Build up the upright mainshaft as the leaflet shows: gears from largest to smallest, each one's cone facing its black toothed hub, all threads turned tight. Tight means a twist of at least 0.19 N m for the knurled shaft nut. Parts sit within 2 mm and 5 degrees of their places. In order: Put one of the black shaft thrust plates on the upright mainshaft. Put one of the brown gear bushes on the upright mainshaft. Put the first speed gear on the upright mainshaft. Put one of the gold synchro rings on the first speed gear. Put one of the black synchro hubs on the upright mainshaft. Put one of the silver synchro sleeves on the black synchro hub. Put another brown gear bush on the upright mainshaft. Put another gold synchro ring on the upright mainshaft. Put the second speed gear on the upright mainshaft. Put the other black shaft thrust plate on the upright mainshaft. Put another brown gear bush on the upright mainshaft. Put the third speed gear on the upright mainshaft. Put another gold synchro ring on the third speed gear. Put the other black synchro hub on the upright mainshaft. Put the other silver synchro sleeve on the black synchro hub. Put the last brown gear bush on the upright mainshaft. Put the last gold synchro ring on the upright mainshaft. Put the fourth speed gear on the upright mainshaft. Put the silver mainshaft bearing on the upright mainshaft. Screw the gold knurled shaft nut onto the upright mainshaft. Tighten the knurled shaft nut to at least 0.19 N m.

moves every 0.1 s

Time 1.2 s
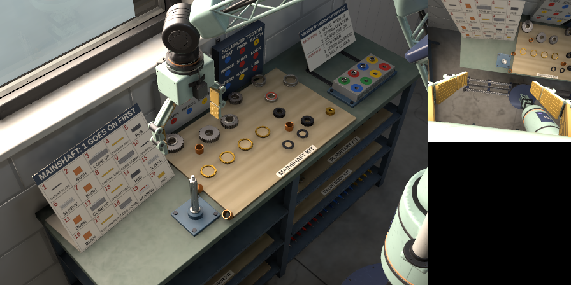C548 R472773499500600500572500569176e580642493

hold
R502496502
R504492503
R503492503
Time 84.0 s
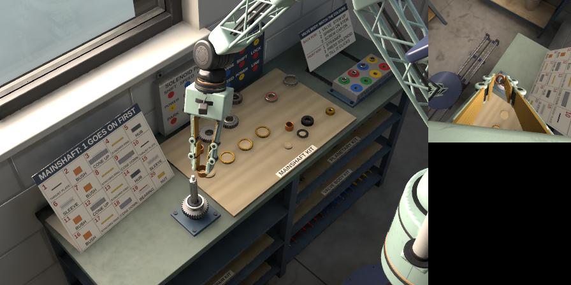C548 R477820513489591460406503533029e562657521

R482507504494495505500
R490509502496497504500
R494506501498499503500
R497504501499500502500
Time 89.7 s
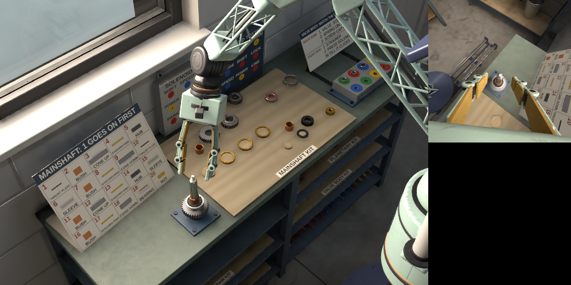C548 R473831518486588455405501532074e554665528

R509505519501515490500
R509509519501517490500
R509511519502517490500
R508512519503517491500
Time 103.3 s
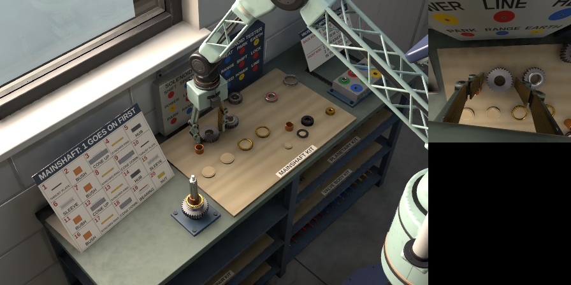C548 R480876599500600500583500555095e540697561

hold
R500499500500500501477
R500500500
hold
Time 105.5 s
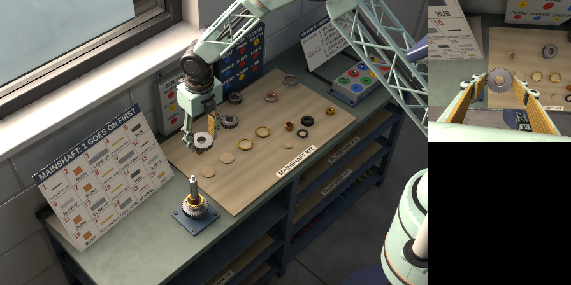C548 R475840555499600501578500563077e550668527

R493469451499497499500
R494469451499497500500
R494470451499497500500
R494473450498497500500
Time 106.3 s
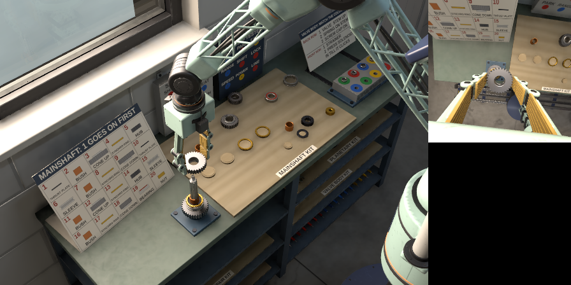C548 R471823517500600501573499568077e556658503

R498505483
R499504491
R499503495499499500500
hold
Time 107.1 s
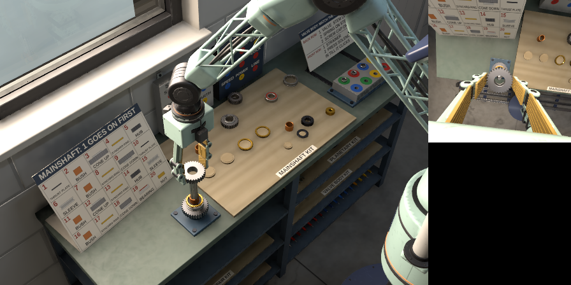C548 R470827512500600500572500569077e555659501

R500530500
R501537500
R500541500
R500540500
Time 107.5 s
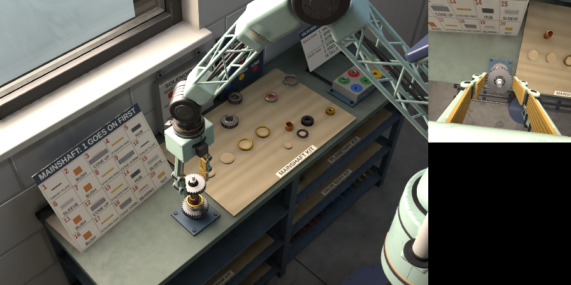C548 R470843512500600500572500569077e546666502

R500532500
R501523500
R501514500
R500510500
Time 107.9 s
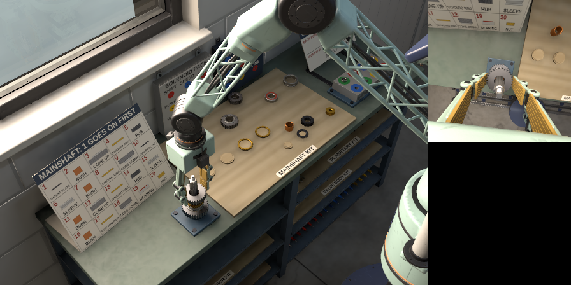C548 R470853512500600500572500569077e540672503

R500510500
R500513500
R500512500
R500507500
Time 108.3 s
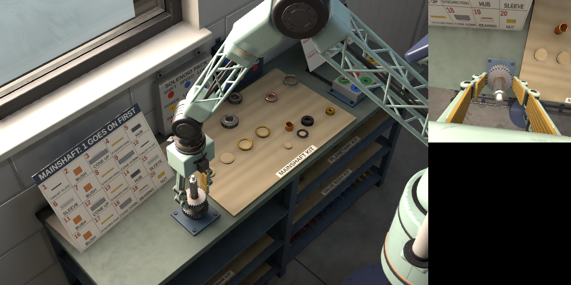C548 R470858512500600500572500569077e537676503

R500502500
hold
hold
R500499500
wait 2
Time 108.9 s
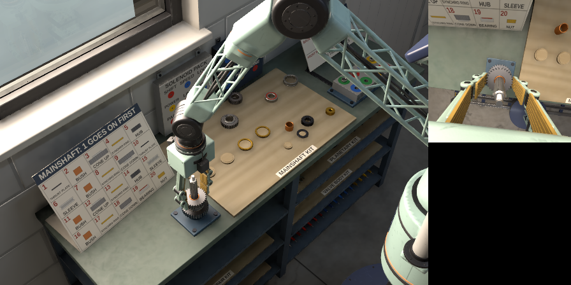C548 R470858512500600500572500569077e537676503

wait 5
R500500500500500500513
hold
hold
hold
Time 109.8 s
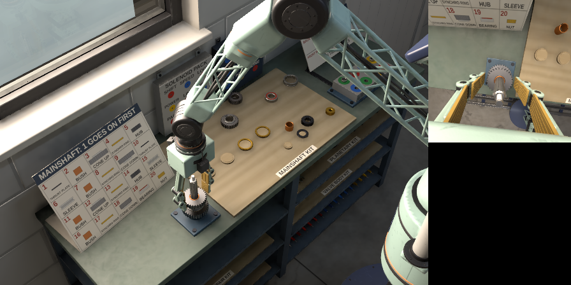C548 R470858512500600500572500569091e537676503

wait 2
R500491500
R500479500
R500461500
R501449500
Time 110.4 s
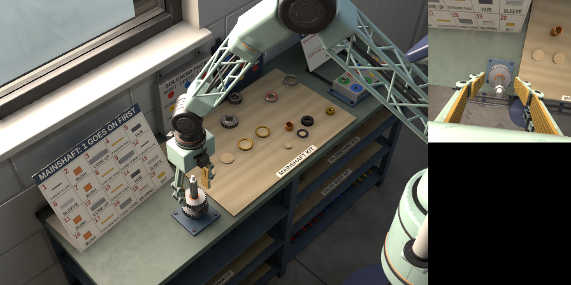C548 R470850512499600500572500569091e541671503

R501441501
R504442503
R515453514500501499500
R529466526
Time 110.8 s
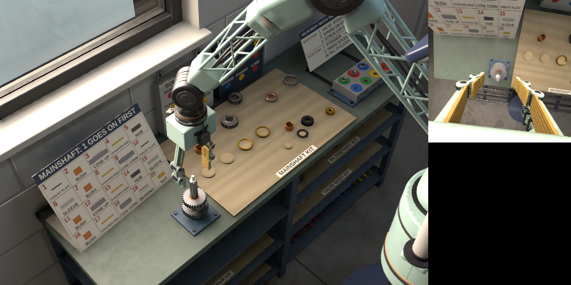C548 R473827514499600501572500569091e556658502

R539485536499502499500
R543500539499502499469
R544511540500502498500
R544515540501502498500
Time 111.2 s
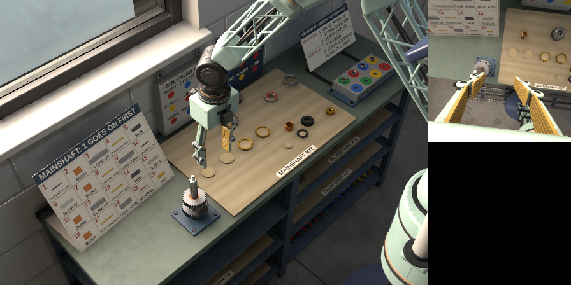C548 R489825529498600499574502567084e566652511

R544518540501502498500
R544521539501503499500
R543522539
R542522538501502498500
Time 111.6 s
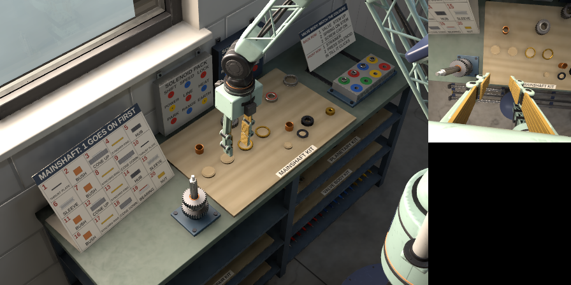C548 R507833545498600499576502565060e571651521

R542522539501502498500
R543522539502503498500
R544522538502503499500
R543522538
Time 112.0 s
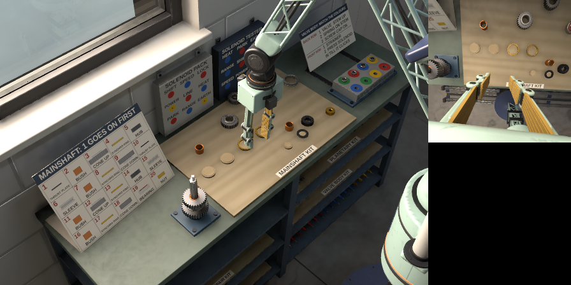C548 R524841561499600499578502562060e574653534

R543522539501502499500
R543522538501502498500
R543522538502503498500
R543522538
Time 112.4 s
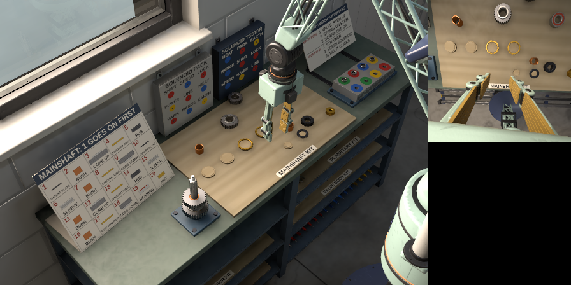C548 R541850576499600499580502560060e578657549

R544522539502502498500
R543523539501502498500
R541523537501503499500
R539524534
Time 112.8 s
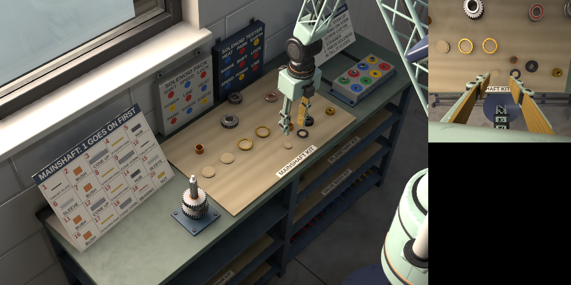C548 R558859592499600498582502557060e584662566

R531523527502502499500
R521521518502501498500
R510516510502501498500
R504511504
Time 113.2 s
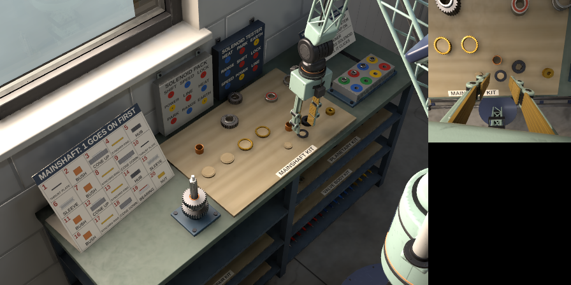C548 R567867600499600499583501556060e586669577

R501506501
hold
hold
hold
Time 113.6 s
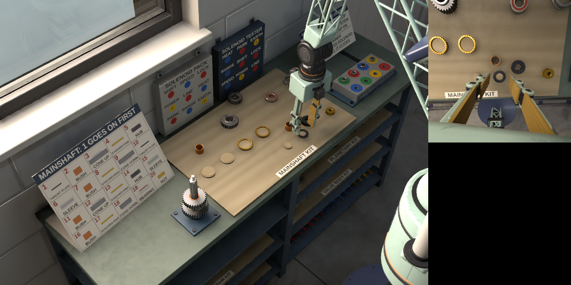C548 R567869601500600500583500556060e585670577

R500506500
R500512501
R500516501
R500515500
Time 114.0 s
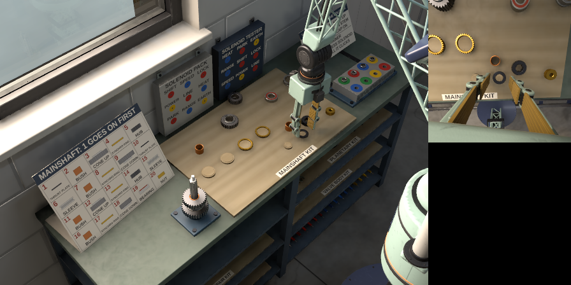C548 R567873601500600500583500556060e583673580

R499512500
R500509500
hold
hold
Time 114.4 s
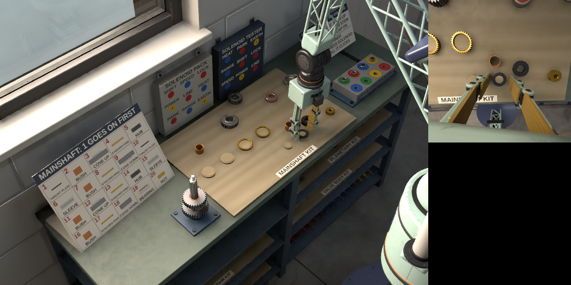C548 R567876601500600500583500556060e581676582

hold
R499500500500500500477
hold
hold
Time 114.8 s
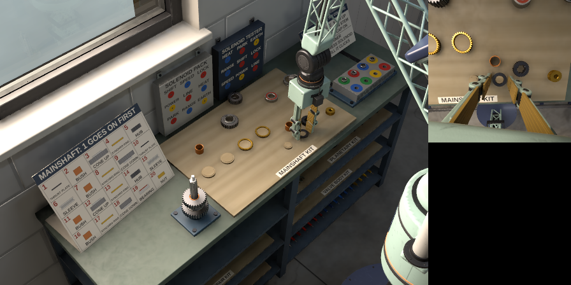C548 R567876601500600500583500556044e581676582

hold
hold
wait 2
R500500500500500500490
hold
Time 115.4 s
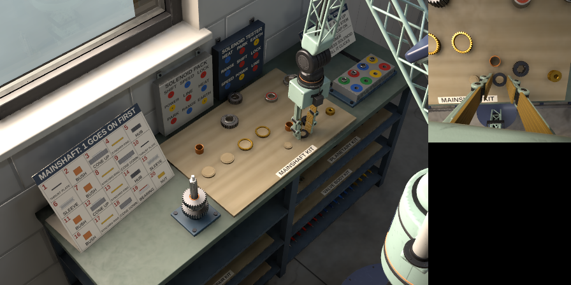C548 R567876601500600500583500556042e581676582

hold
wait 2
R500490500
R498479498
R489468489
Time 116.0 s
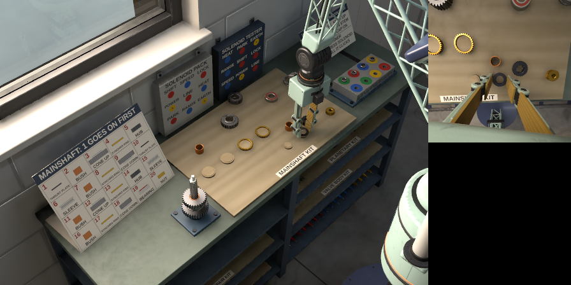C548 R567872601500600500583500556042e583673580

R478465479500499500500
R467469470500498499500
R462474466
R459479464499498500500
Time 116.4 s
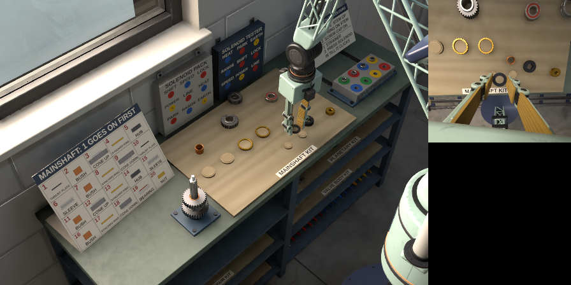C548 R555860590501600502582498557042e580663563

R459479463498497501500
R458479462
R459480462498498501500
R459479462498498501500
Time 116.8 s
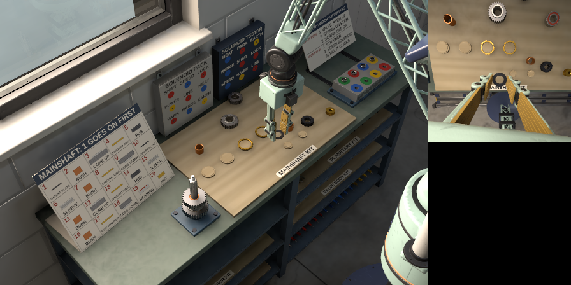C548 R539851574501600502580498559042e575657546

R459479463498498501500
R459479463498498501500
R459479462498497501500
R459479462
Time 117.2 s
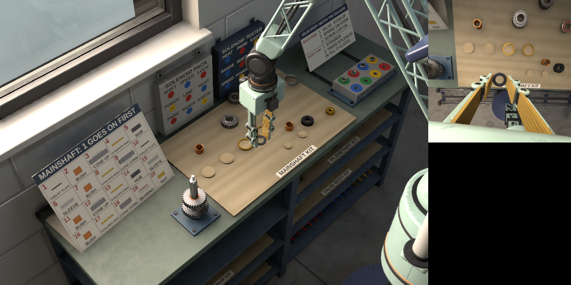C548 R522842559501600502578498562042e571654531

R458479463498498502500
R459479463498498501500
R459479463498498501500
R458479463498498501500
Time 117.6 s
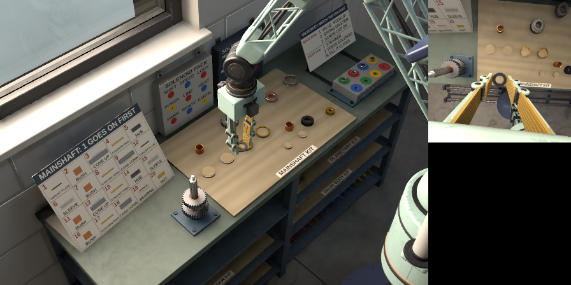C548 R506833544501600502577498564042e569652519

R458479463498498501500
R458479462498498502500
R458481462498498502500
R458484462498497501500
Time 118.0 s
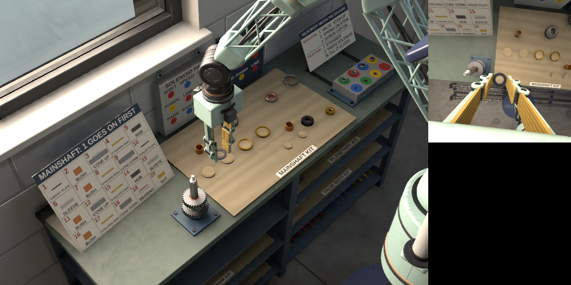C548 R489824529501600501575499566042e566652509

R458490463
R462501467499498501500
R469510473
R479514482499499502500
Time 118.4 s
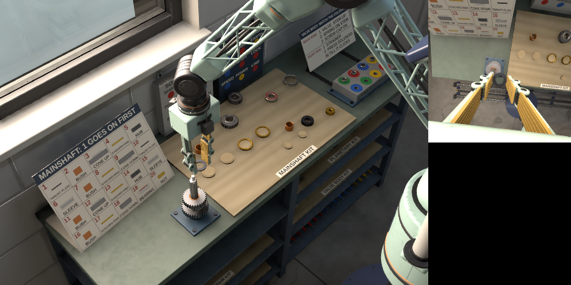C548 R474823515502600502573498568042e558657502

R488512489498499502500
R494509495
R497506497
hold
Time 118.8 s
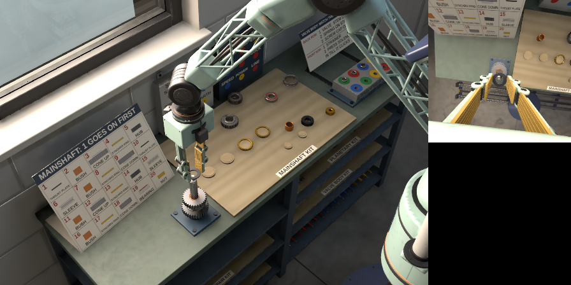C548 R471827512500600500572500569042e554659501

R499501500
hold
hold
hold
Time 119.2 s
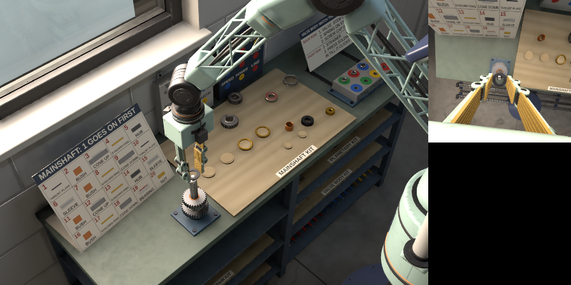C548 R470827512500600500572500569042e554660501

R500509500
R500516499
R500518499
R500512500
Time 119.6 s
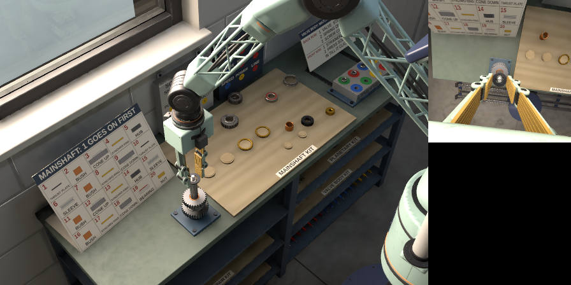C548 R471833512500600500572500569042e551662501

R500507500
R500505500
R500504500
R500505500
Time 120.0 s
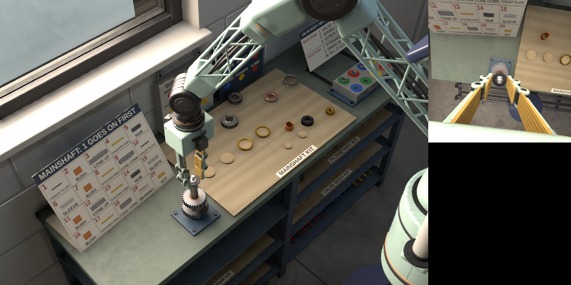C548 R470835512500600500572500569042e550663502

R500512500
R500519500
R500530500
R500536500
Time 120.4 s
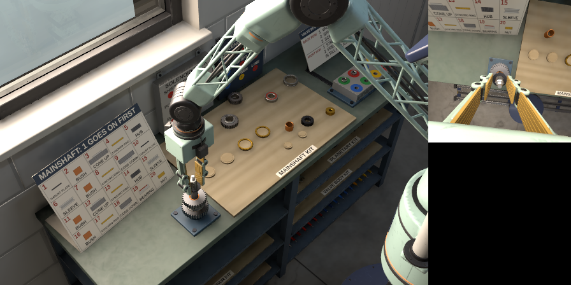C548 R470844512500600500572500569042e545667502

R500533500
R500525500
R501515500
R500509500
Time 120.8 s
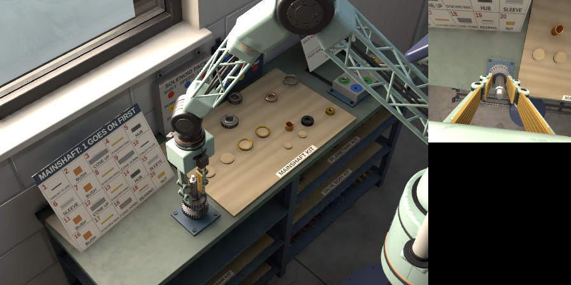C548 R470854512500600500572500569042e539673503

hold
R500501500
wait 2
R500501500500500500513
hold
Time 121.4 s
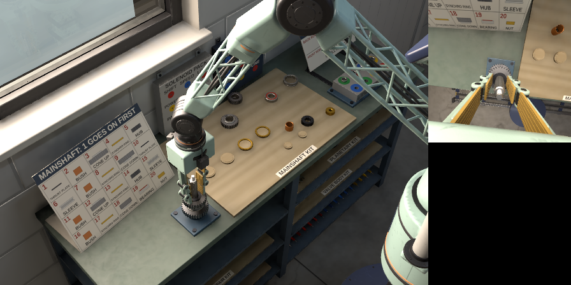C548 R470854512500600500572500569042e539673503

hold
hold
hold
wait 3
R500492500
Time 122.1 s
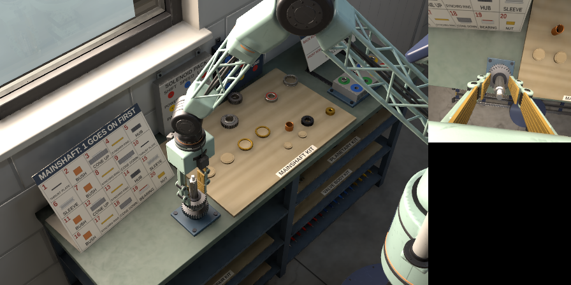C548 R470854512500600500572500569056e539673503

R500480500
R500463500
R500452500
R500446502
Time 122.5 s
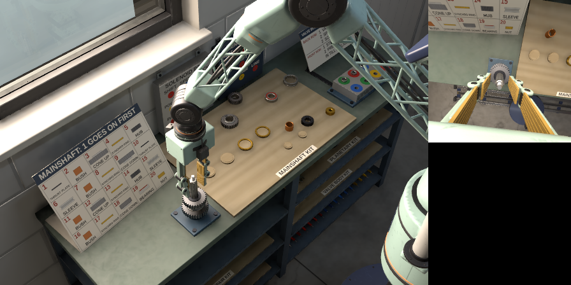C548 R470841512499600500572501569056e546666502

R500446506
R501459521
R501477537500500499491
R501501548
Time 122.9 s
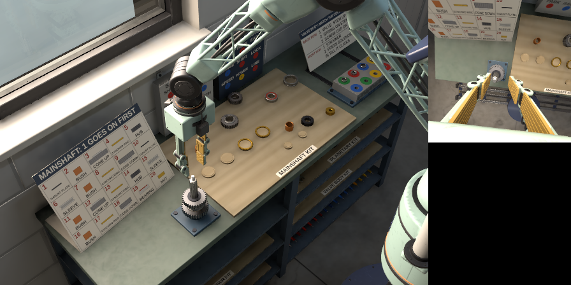C548 R471824519499600500572501569056e556658505

R501518551
R501529550
R501533548
R502534547
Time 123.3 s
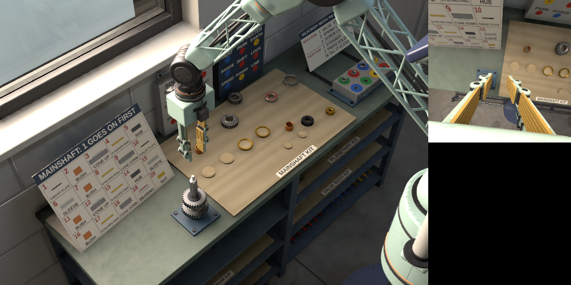C548 R471833539500600499572501569047e551665518

R502535547
R502535547
R501534547
R501534547
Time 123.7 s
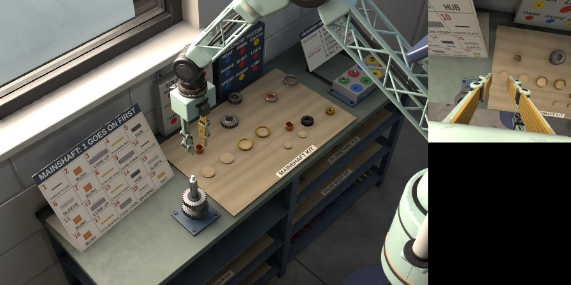C548 R471847558500600499572501569047e545675531

R502535546
R501535544
R501535540
R501530529
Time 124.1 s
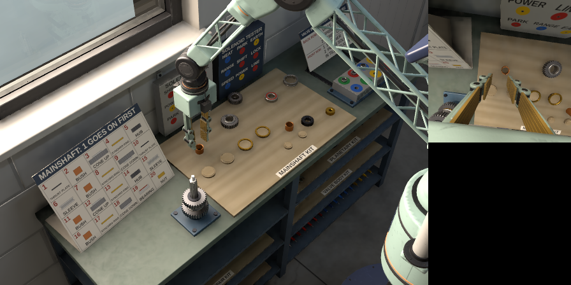C548 R471861576501600498572501569047e540686544

R501524518
R500515508
R500510503
R500505501
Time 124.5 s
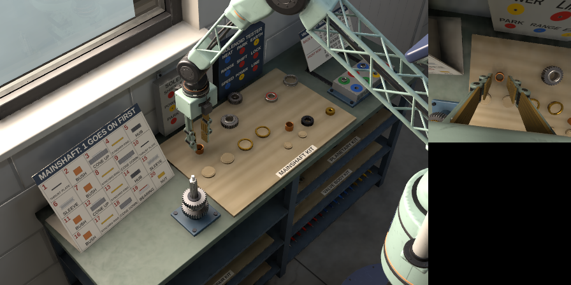C548 R472868581500600499572500569046e537691548

hold
hold
hold
R500509500
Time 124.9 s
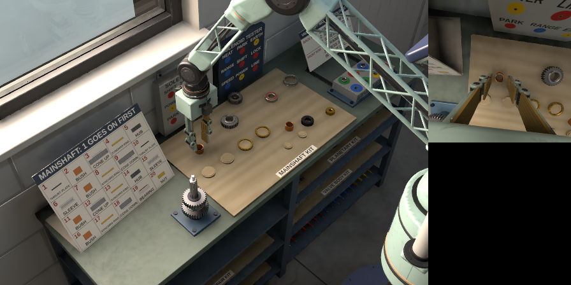C548 R472869581500600500572500569047e537692548

R500517500
R500519500
R500513500
R500506500
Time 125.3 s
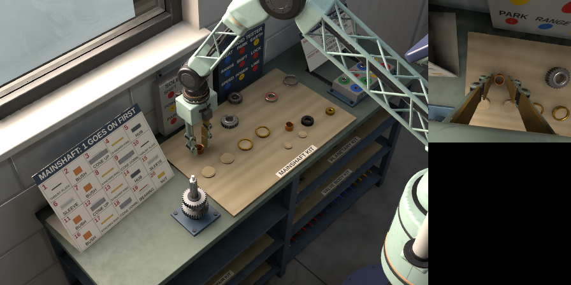C548 R472875581500600500572500569047e535696549

hold
hold
R500500500500500500477
hold
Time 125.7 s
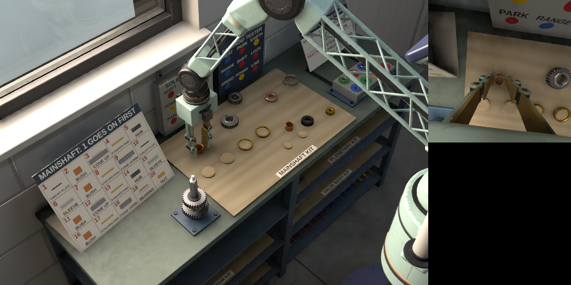C548 R472875581500600500572500569046e534696549

hold
hold
hold
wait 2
R500499500500500500490
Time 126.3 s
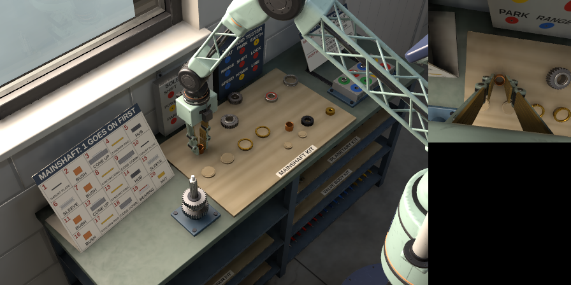C548 R472876581500600500572500569030e534696549

hold
hold
hold
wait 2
R500491500
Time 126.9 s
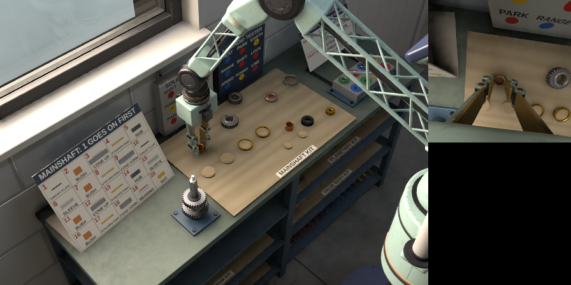C548 R472875581500600500572500569029e534696549

R500480498
R500466489
R499459479
R499458468
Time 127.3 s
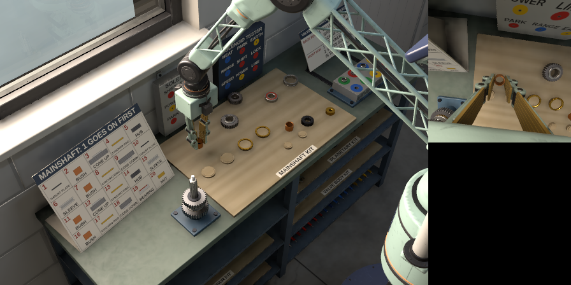C548 R471861575499600501572500569029e539687544

R499461460
R499465456
R500464455
R499464456
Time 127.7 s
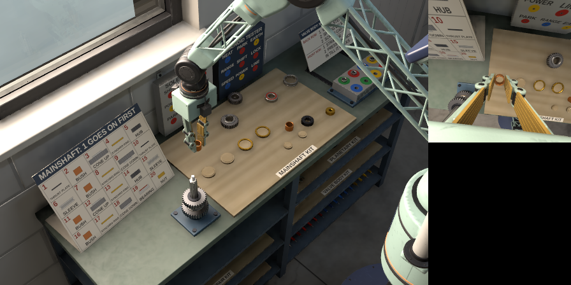C548 R471846558499600501572500569029e545675531

R499465456
R499465457
R499464456
R499464456
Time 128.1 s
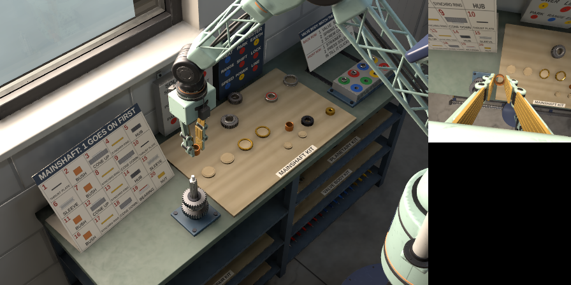C548 R471832540499600501572500569029e551665518

R499465456
R499469454
R498476453
R498490457
